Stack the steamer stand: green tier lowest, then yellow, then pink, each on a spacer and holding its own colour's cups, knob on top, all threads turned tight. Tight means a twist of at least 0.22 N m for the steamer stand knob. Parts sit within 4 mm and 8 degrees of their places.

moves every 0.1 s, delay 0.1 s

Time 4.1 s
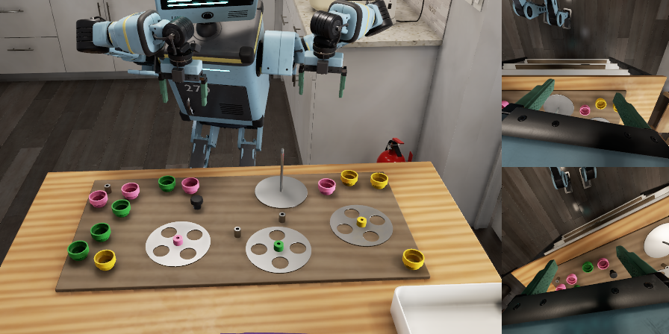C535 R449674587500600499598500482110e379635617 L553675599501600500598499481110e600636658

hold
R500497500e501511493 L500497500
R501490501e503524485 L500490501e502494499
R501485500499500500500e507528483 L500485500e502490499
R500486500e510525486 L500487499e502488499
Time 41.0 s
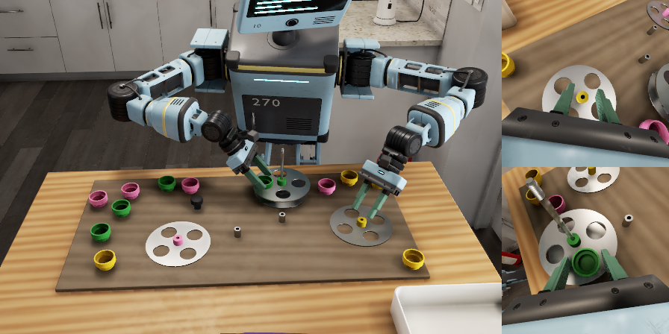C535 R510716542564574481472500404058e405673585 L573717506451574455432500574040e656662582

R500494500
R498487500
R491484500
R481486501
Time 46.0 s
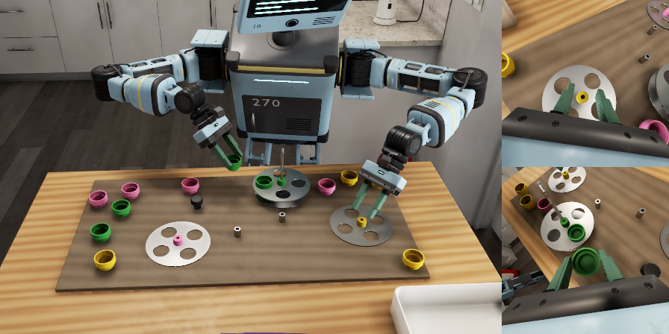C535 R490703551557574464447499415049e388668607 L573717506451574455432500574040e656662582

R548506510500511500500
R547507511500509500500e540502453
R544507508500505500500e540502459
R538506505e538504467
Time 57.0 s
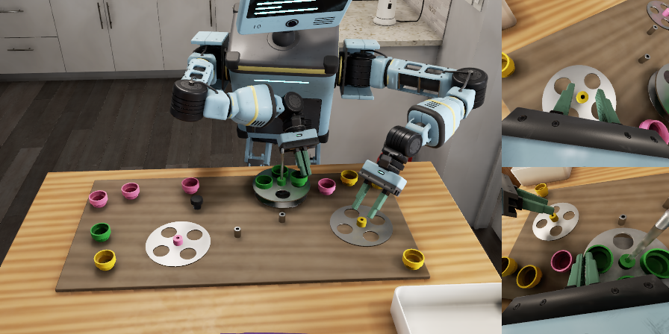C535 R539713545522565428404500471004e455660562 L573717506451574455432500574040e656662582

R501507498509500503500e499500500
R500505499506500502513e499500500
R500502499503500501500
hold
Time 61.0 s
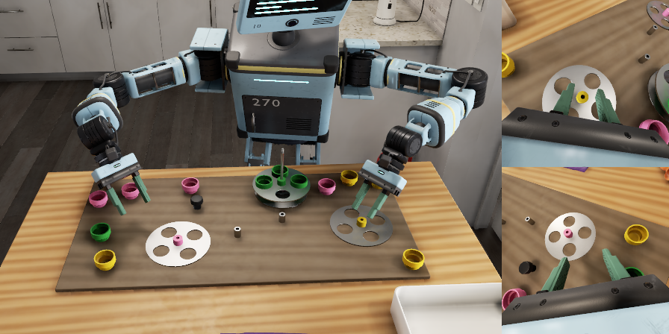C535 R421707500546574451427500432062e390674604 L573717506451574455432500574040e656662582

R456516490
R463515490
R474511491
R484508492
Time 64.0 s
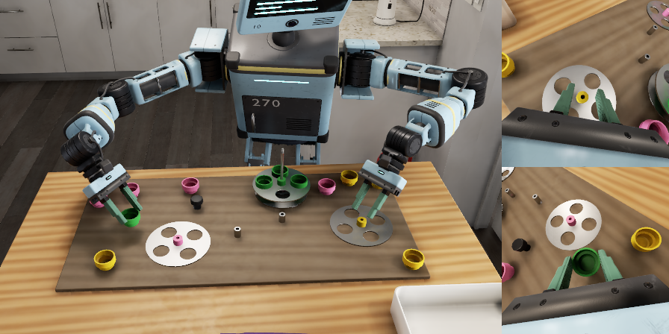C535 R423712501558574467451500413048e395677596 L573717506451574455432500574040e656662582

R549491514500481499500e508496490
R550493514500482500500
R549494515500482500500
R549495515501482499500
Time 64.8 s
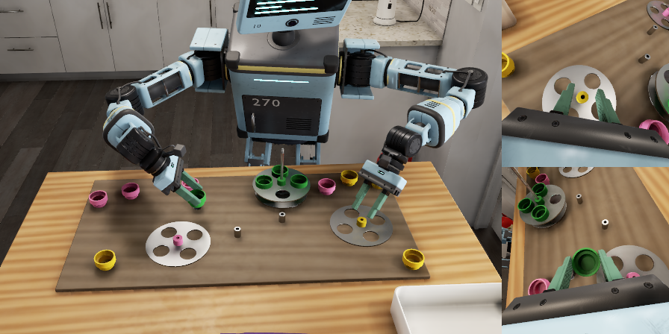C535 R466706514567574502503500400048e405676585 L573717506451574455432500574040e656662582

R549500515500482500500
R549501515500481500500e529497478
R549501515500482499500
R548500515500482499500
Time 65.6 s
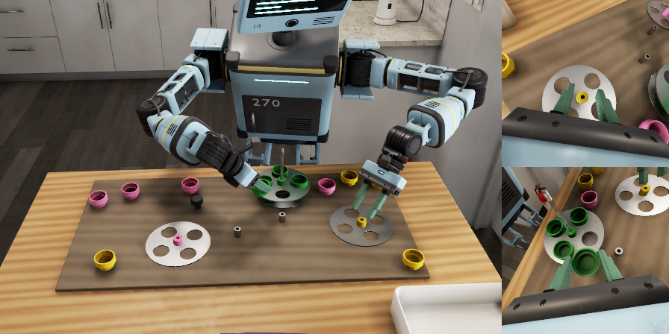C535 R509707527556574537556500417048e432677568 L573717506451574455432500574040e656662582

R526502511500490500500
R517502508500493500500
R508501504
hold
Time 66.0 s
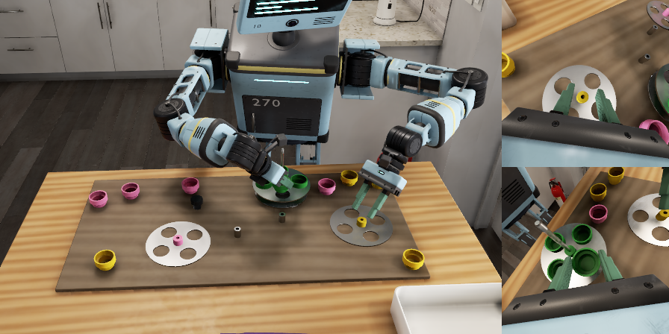C535 R522708532549574546569500427048e444677564 L573717506451574455432500574040e656662582

hold
R501505501495500504500
R502510502491500509500
R501511502493500508500
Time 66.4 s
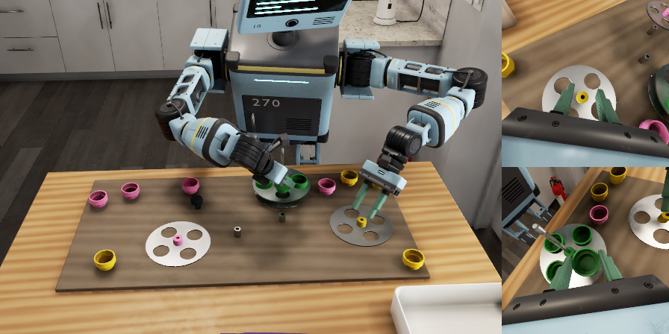C535 R522709533547577544569500428048e444676564 L573717506451574455432500574040e656662582

R500509501497500504500
R500509500499500501500
R500508500500500499500
R500508500504500496500
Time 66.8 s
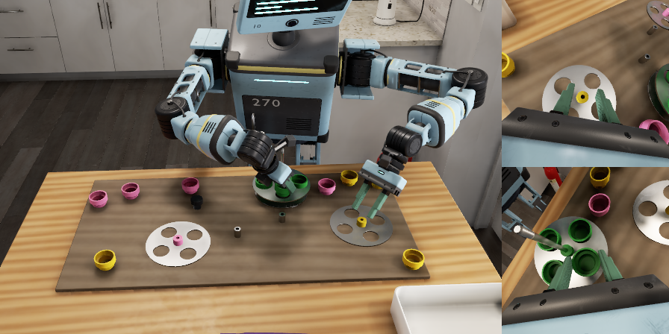C535 R523713533540583539569500428048e444676564 L573717506451574455432500574040e656662582

R499507499507500492500
R499506498507500493500
R498504499505500496510
R500502500502500498500
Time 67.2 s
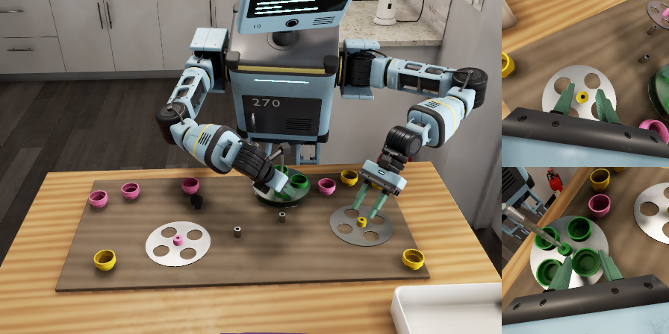C535 R522716533547576545569500428048e444680565 L573717506451574455432500574040e656662582

hold
hold
R500498500
R500491500500501500500
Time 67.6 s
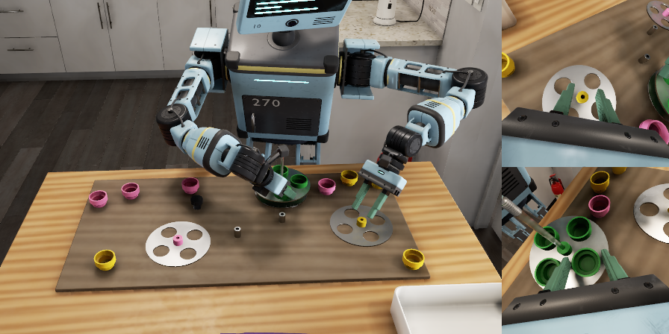C535 R522717533548574546569500428058e444681565 L573717506451574455432500574040e656662582

R498483498500502500500
R492480491500507500500
R485481483500512500476
R476487473500516500500
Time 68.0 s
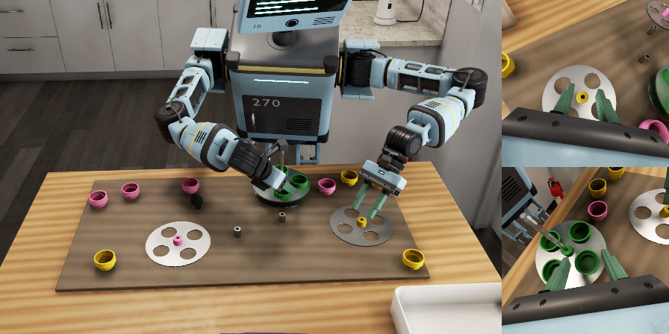C535 R521711531551574544566500424058e443679565 L573717506451574455432500574040e656662582

R471494467500518500500e481492505
R469501465500519500500
R469504465500519500500
R469507465500519500500
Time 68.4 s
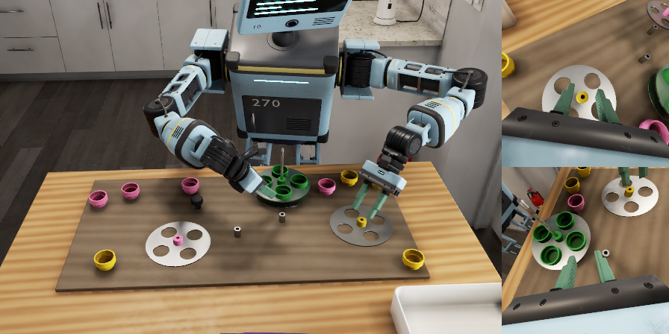C535 R509707518560574529544500410034e435676567 L573717506451574455432500574040e656662582

R470509465500519500500
R472511467500518501500
R476512472499515501500
R484511480499512500500
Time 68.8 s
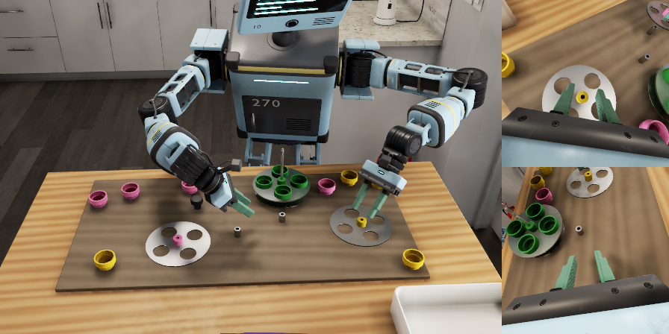C535 R496711503566574512517500402034e431677568 L573717506451574455432500574040e656662582

R490510488500508500500
R495506495500504500500
hold
hold
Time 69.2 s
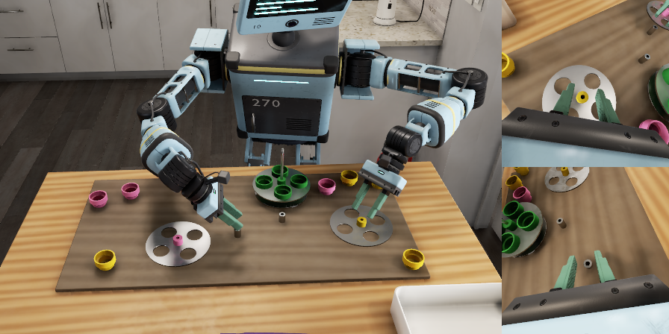C535 R491715497567574503505500400034e430678569 L573717506451574455432500574040e656662582

R501500500
R500501500
R500504500
R500508500
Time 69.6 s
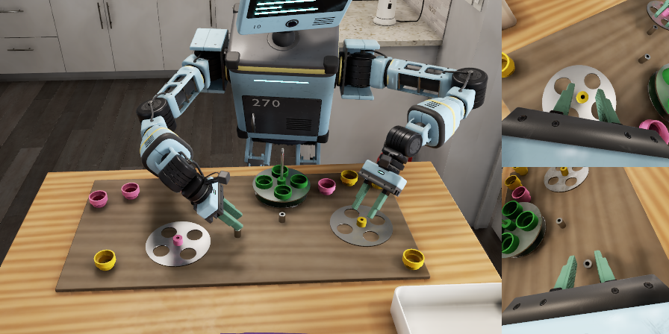C535 R491715497567574503505500400034e430678569 L573717506451574455432500574040e656662582

R501514500
R500518500
R500516500
R500511500
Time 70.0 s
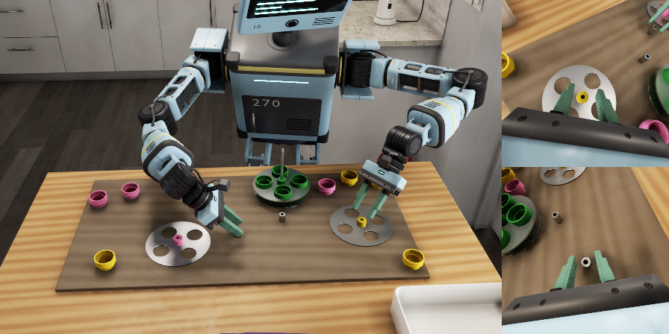C535 R491722497567574503505500400034e431681569 L573717506451574455432500574040e656662582

R500507500
R500505500
hold
hold
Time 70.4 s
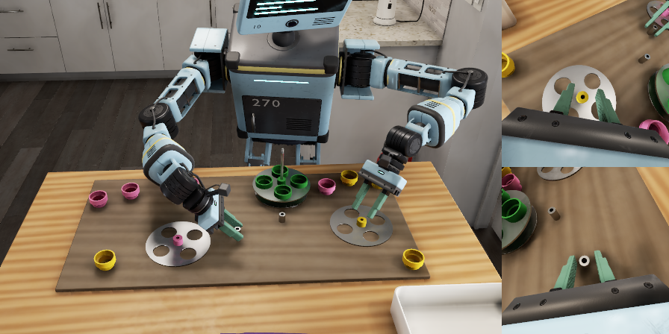C535 R491724497567574503505500400034e431683569 L573717506451574455432500574040e656662582

R500500500500500500466
hold
hold
hold
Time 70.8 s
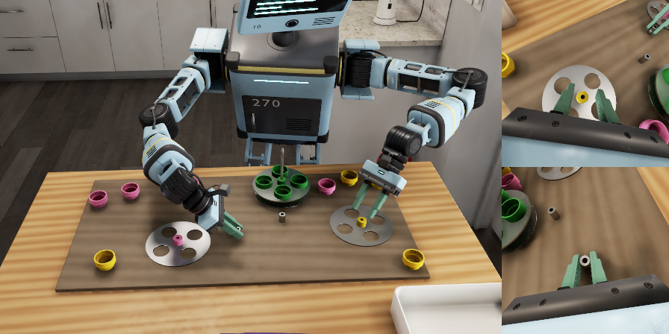C535 R491724497567574503505500400018e431683569 L573717506451574455432500574040e656662582

R500499501
R502491504500502500500
R505480508500504500500
R510471516500506500500
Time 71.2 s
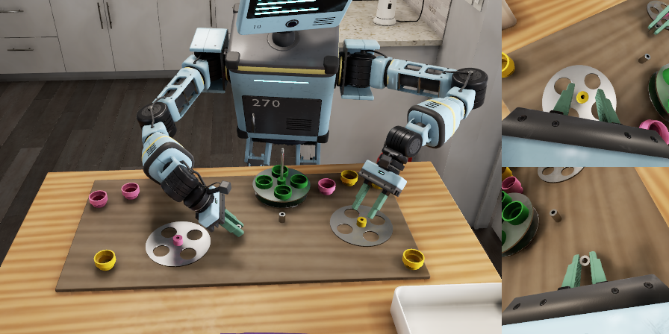C535 R492722498567574502503500400017e430682570 L573717506451574455432500574040e656662582

R514467525500508500500
R518466531500509500500e471483515
R520468533500510500500e476480513
R521469534501510500500
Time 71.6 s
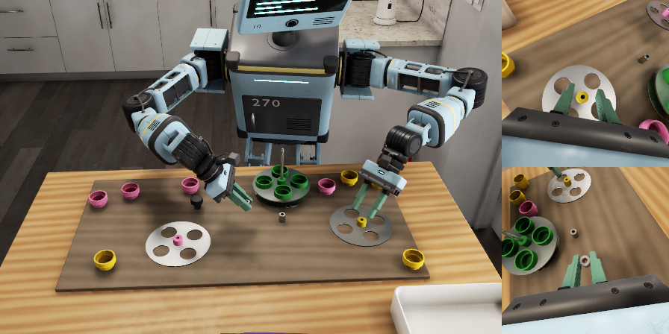C535 R498708509566574493490499400017e418677575 L573717506451574455432500574040e656662582

R521470535501510500500
R521471535500510500500
R522472536500510500500
R522474537501510500500
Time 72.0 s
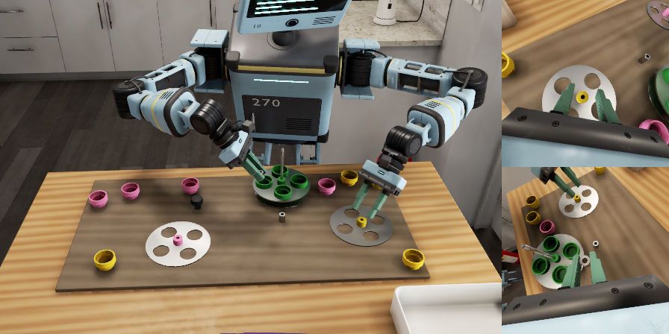C535 R508695524565574483475499403017e411668579 L573717506451574455432500574040e656662582

R522477537501510500500
R522480533500510500500
R521485528500508500500e509476497
R518492518500505500500e509483496
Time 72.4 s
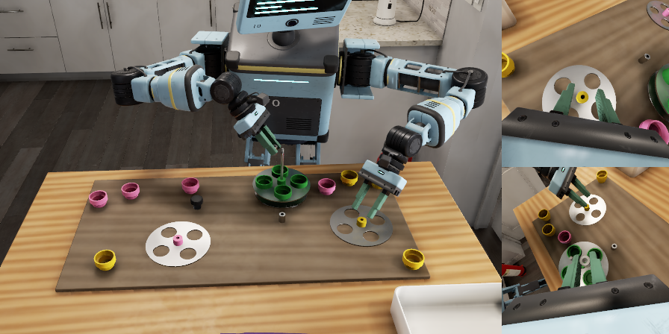C535 R517685540562574473461499408017e411658580 L573717506451574455432500574040e656662582

R514497509501503500500e510493494
R508500503
hold
hold
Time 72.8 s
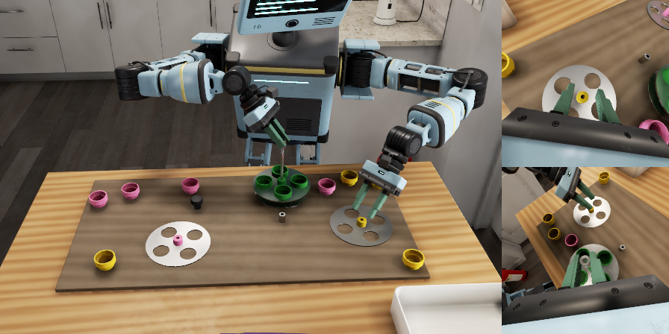C535 R522684543560575472458500409017e415654578 L573717506451574455432500574040e656662582

hold
R500501500
R501503500
R500505500
R500505501
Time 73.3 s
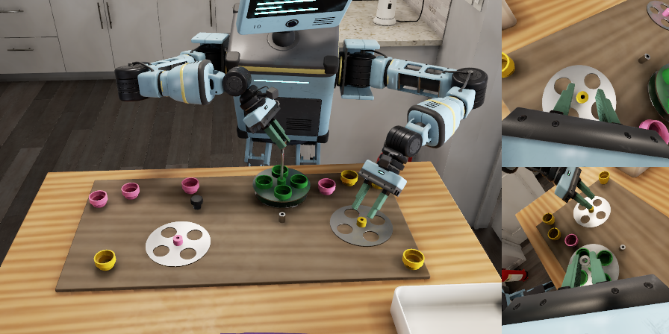C535 R523685543561574472458500409017e415654578 L573717506451574455432500574040e656662582

R500505500499501500500
R500505500
R500503500500500500500
R500501500
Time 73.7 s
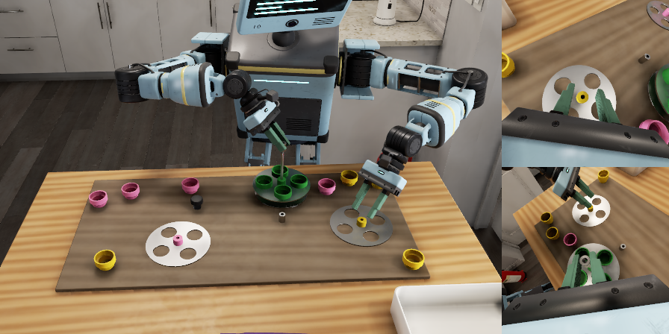C535 R523687543560574471457499410017e415655578 L573717506451574455432500574040e656662582

hold
hold
R500507500
R500515500
R500523500
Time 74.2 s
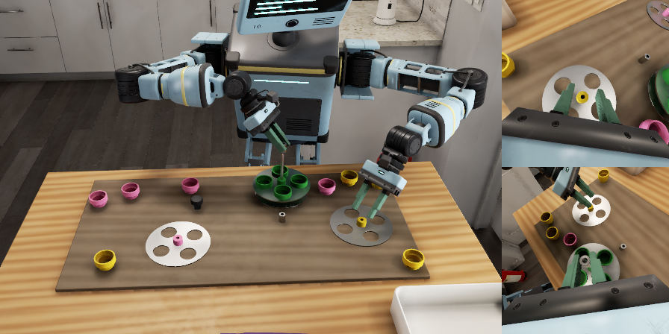C535 R523688543560574471457500410017e415656578 L573717506451574455432500574040e656662582

R500528500 L500501500
R500530500e497514500 L500504500
R500532500 L500508499
R500528500 L500513499
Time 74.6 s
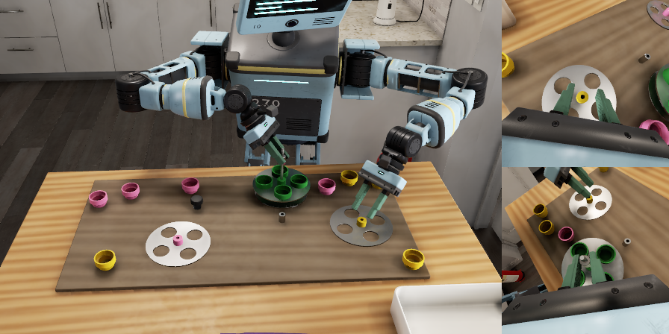C535 R523700543560574471457500410017e414662577 L573718506451574455432500574040e656662582

R500523500 L500517500
R500516500 L500515500
R500510500 L500511500
R500505500 L500507500
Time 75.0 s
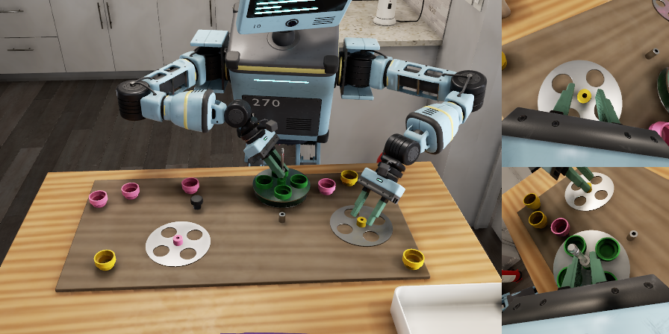C535 R522710543560574471457500410017e414668577 L573724506451574455432500574040e655664581

R500503500 L500504500
L500502500
hold
hold
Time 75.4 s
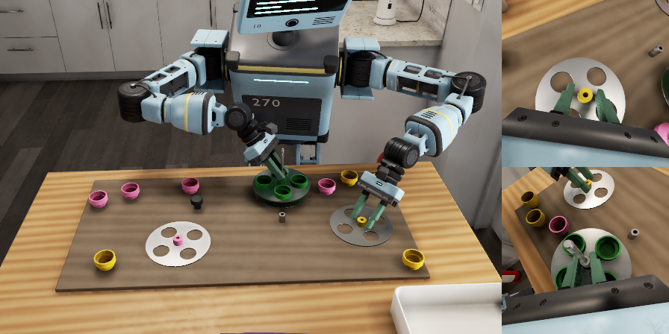C535 R522712543560574471457500410017e414669577 L573726506451574455432500574040e655665580

R500500500500500500513 L500500500500500500460
hold
hold
hold
R498500501 L500498501
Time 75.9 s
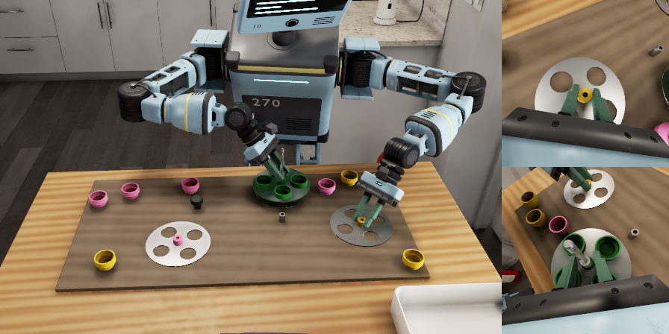C535 R522712543560574471457500410030e414669577 L573726506451574455432500574025e655665580

R489497504500503500500 L498491505
R478494506500507500500e481495514 L493481510
R463494504500512500500e472494523 L485470516500502500500
R453497499500515500532e467497530 L478462519500505500500
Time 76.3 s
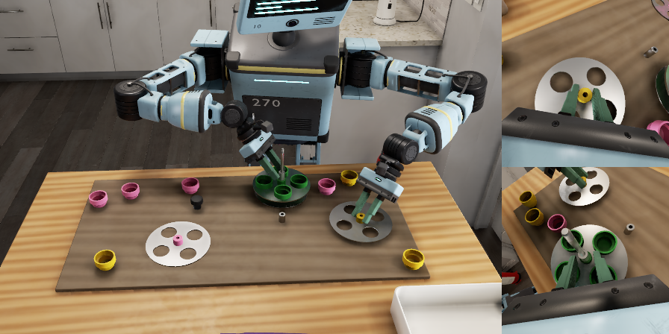C535 R518710544559574468453500412030e410668580 L572722508451574455432500574025e656664581

R450502488500516500500e469501531 L473460520500507499500
R452508477500516500500e476504527 L471461520500508499500
R454511469500516500500 L470462520500508500500
R457510464500517500500 L469462521500508501500
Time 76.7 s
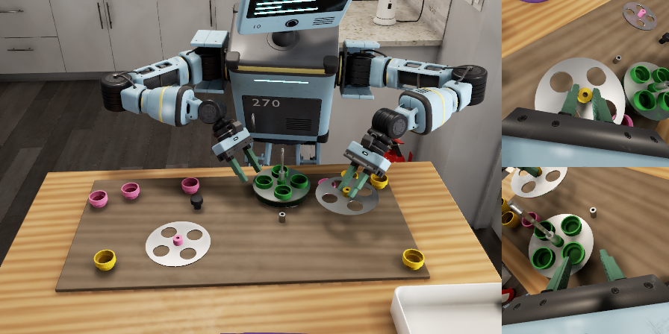C535 R497711540550574455434500425060e398668593 L561706516448575459439500579025e654658580

R458508464500517500500 L468464522500507500500
R457505464500517501500 L468465523500507500500e483478488
R456503464500517501500 L466468526500508500500e483476489
R456502464500516500500 L464473528500508500500
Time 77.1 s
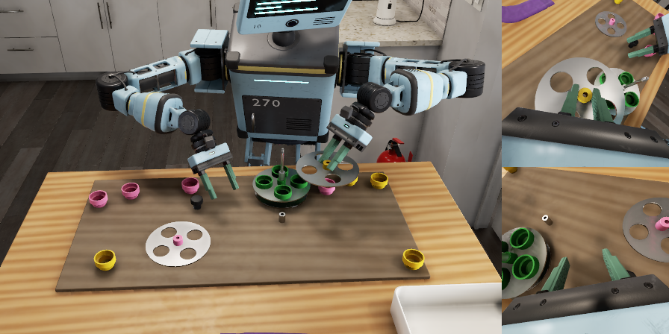C535 R478714524538574444417500444062e394671598 L547689526443575465448500585025e649650575

R456501464500516500500e499499502 L463481530500507500500
R455501464500517501500e501497498 L462488531500506500500
R456499465500517501500e503497495 L463499525
R456500466500517500500e504500494 L467508517
